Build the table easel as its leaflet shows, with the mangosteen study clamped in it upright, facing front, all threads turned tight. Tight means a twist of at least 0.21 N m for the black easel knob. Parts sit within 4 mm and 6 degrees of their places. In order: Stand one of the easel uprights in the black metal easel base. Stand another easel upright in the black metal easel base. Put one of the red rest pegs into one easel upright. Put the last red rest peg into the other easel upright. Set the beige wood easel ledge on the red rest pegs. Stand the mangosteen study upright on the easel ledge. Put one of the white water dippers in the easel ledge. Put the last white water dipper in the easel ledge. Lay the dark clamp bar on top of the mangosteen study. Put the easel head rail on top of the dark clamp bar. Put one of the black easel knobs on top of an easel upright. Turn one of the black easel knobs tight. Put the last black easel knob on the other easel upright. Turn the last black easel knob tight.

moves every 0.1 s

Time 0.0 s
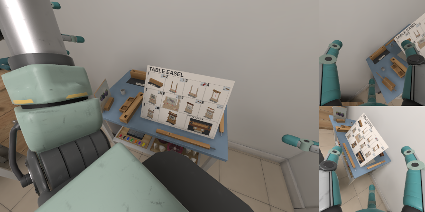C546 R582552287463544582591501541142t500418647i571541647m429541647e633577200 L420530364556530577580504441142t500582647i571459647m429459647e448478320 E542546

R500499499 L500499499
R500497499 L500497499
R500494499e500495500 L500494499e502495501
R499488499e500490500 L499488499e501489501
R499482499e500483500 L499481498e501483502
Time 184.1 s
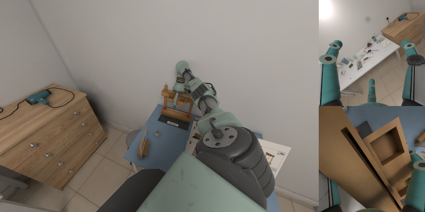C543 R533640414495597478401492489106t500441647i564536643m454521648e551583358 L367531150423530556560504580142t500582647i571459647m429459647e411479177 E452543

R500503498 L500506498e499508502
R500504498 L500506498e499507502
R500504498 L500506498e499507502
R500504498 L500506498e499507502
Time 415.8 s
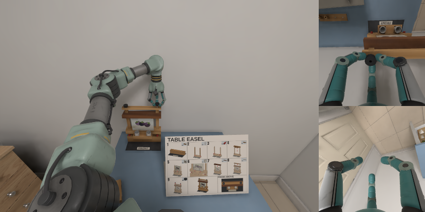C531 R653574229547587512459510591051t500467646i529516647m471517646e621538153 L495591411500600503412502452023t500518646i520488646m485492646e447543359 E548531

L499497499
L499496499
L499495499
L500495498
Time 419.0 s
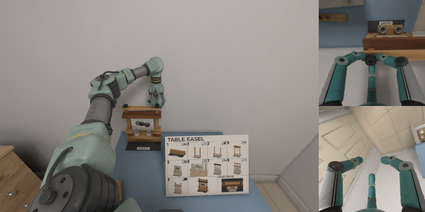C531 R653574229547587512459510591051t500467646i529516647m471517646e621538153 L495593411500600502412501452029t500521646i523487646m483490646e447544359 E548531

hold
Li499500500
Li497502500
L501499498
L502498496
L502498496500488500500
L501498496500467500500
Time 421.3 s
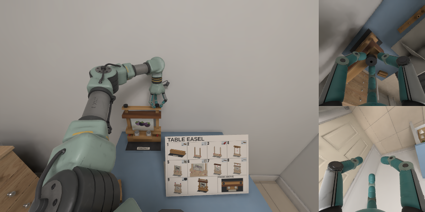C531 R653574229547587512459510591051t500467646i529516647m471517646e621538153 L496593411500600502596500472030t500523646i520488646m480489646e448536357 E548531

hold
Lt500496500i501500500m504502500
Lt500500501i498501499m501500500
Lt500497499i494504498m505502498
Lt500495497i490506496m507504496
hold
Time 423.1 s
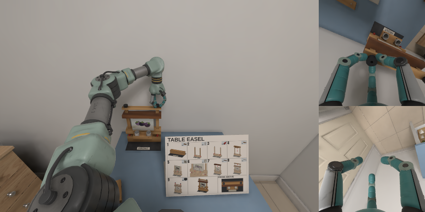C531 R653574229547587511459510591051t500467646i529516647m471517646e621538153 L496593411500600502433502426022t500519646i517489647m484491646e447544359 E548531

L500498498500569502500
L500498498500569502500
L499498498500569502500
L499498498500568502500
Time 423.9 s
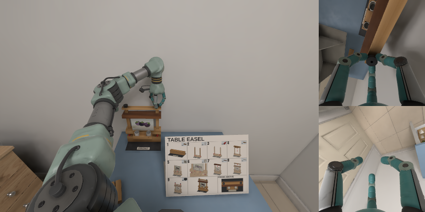C531 R653574229547587511459510591051t500467646i529516647m471517646e621538153 L496593411500600502429499570022t500519646i517490647m484491646e448550360 E548531

L500498498500569502500e506507501
L500498498500568502500
L500498498500568501500
L499498498500568501500
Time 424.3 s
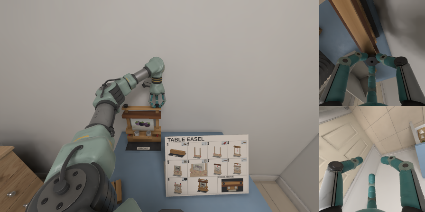C531 R653574229547587512459510591051t500467646i529516647m471517646e621538153 L496593411500600502502498600022t500519646i518491647m484491646e449553360 E548531

L499498498500557501500i489506495m511505495
L499498498501535501500
Lt500493497i491505496m509504496
L500498498500504500500t500494498i493505497m508503497
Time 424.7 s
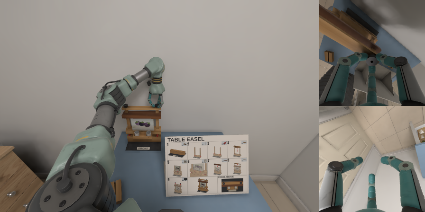C531 R653574229547587512459510591051t500467646i529516647m471517646e621538153 L496593411500600502541498591022t500519646i517490647m484491646e449555360 E548531

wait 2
Lt500495498i494504497m506502497
Lt500498499i498501499m502501499
Lt500501500i501500500m499500500
Lt500502500i502499500m498499500
Lt500503500i503498500m497498500
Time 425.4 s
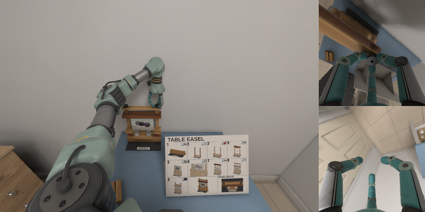C531 R653574229547587512459510591051t500467646i529516647m471517646e621538153 L496593411500600502542499591027t500522647i519490647m483491646e449555360 E548531

Lt500503500m497498500
hold
Lm498498500
hold
L499498501
L498498502500496499500
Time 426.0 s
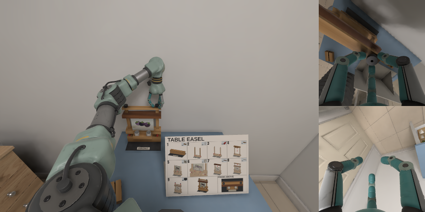C531 R653574229547587512459510591051t500467646i529516647m471517646e621538153 L496593411500600502542499591033t500524647i521488647m479488646e449555360 E548531

L498498501500479499500
L499499500500458499500
L499499499500443499500
L499498499500437499500
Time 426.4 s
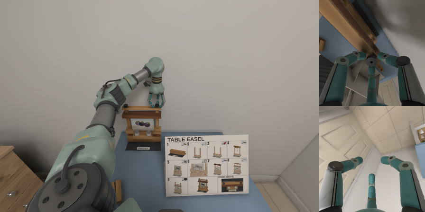C531 R653574229547587512459510591051t500467646i529516647m471517646e621538153 L496593411500600502504498600033t500524647i521488647m479488647e449554360 E548531

L499498499500435499500
L500498498500435499500
L500498499500434499500
L499498499500435499500
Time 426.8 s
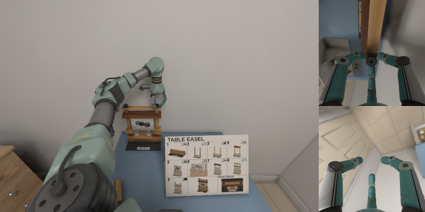C531 R653574229547587512459510591051t500467646i529516647m471517646e621538153 L496593411500600502434499575033t500524647i521488647m479488647e448551360 E548531

L499498499500435499500
L499498498500435499500
L499499498500435499500
L499499498500435499500
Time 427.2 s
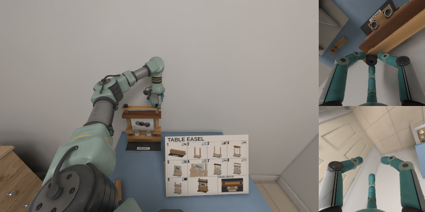C531 R653574229547587512459510591051t500467646i529516647m471517646e621538153 L495593411500600502400500508033t500524647i521488647m479488647e448548360 E548531

L500498499500435498500
L500498499500435498500e502489499
L500498499500434499500
L499498499500434499500
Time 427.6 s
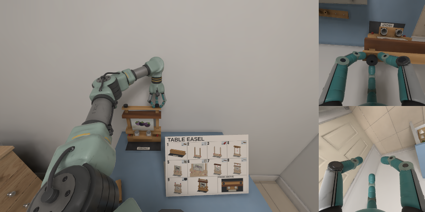C531 R653574229547587512459510591051t500467646i529516647m471517646e621538153 L496593411500600502423501436033t500524647i521488647m479488647e448545359 E548531

L499498499500435499500
L499499499500435499500
L500499498500435499500
L500498498500435499500
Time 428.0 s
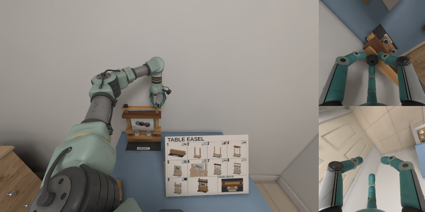C531 R653574229547587512459510591051t500467646i529516647m471517646e621538153 L495593411500600502489501401033t500524647i521488647m479488647e448542359 E548531

L500498498500435499500
L499498499500435499500
L499499499500435499500e503489497
L499499499500438499500
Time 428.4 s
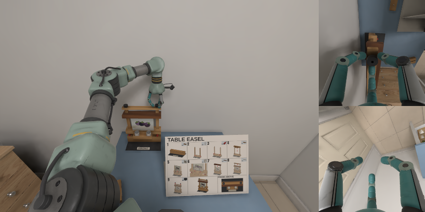C531 R653574229547587512459510591051t500467646i529516647m471517646e621538153 L495593411500600501561501421033t500524647i521488647m479488647e448539358 E548531

L499498498501456499500
hold
hold
L499498499500498500500t500495500i495502500m503502500
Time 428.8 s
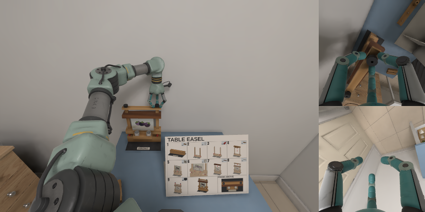C531 R653574229547587512459510591051t500467646i529516647m471517646e621538153 L495593411500600502587501450033t500524647i521488647m479488647e448537358 E548531

Li494503499m504502500
Lt500495500m504502500
Lt500499500i495503500m504502500
Li499500500m504503500
Lt500496498i496502498m504502498
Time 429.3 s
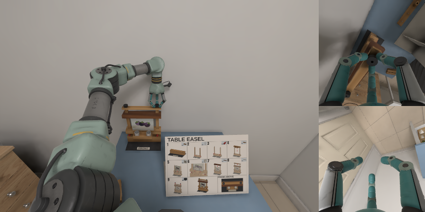C531 R653574229547587512459510591051t500467646i529516647m471517646e621538153 L495593411500600502587501451024t500521647i517490647m483490647e448537358 E548531

Lt500492497i492505495m507504496
hold
L500499499500504500500
L500499499500522500500
L499498499500542500500m507504497
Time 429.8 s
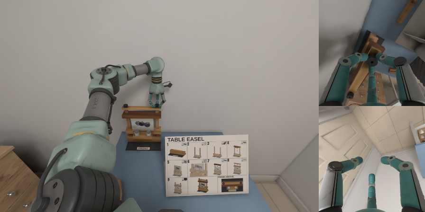C531 R653574229547587512459510591051t500467646i529516647m471517646e621538153 L496593411500600502580501440023t500519647i516490646m483490646e448537358 E548531

L499498499500557501500
L499498498500563501500
L499499498500565501500
L499498498500565501500t500493497i493506496m509504496
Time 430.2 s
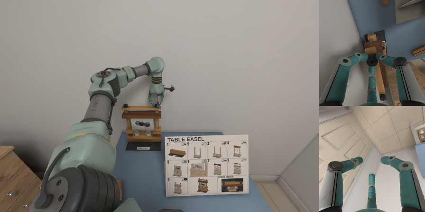C531 R653574229547587512459510591051t500467646i529516647m471517646e621538153 L496593411500600501519501402023t500519647i516490646m483491646e448540358 E548531

L499498499501565501500t500492496i491507495m510505495
L499498499501565501500t500491496i490507495m511506494
L499498499500565501500
L499498499500565501500e505505502
